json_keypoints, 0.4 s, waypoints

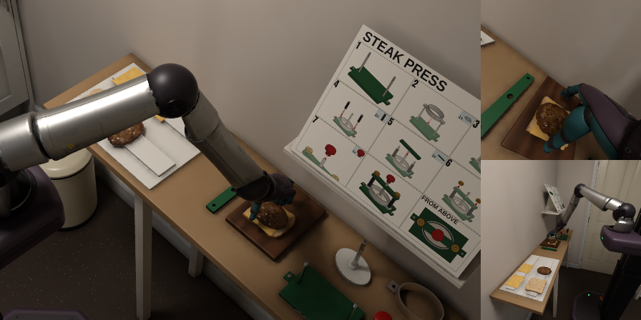R 605 -268 911, 1 0 -100, 100 2 1, 96, tips 15 -11 123, 24 106 124, 6 106 126, -10 40 66, -22 39 59. Camera -261 -791 2327, 50 37 -78, 69 -72 11
{"arm": {"points": [604.4, -268.7, 1031.1, 547.5, -269.5, 910.6, 663.5, -267.3, 911.7], "thumb": [15.0, -11.2, 123.3], "index": [24.0, 105.7, 124.2], "middle": [6.5, 105.7, 125.6], "ring": [-10.2, 40.2, 65.8], "little": [-21.8, 39.2, 59.2]}}

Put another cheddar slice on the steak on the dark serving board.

{"arm": {"points": [616.2, -165.9, 1041.3, 559.0, -166.7, 920.9, 675.0, -164.3, 921.7], "thumb": [14.9, -12.0, 123.5], "index": [23.9, 106.3, 124.6], "middle": [6.4, 106.2, 125.6], "ring": [-10.3, 40.1, 65.9], "little": [-21.6, 39.1, 59.1]}}
